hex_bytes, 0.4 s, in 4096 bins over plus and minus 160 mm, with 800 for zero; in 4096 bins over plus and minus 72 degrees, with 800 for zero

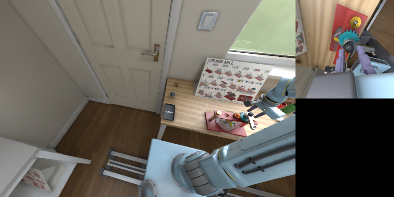R 569 476 268, 1 100 0, 31 0 -95, 29. Base. Camera 660, 0 80 60, 100 0 0

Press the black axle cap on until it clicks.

8098BB8008008008009A2800800800
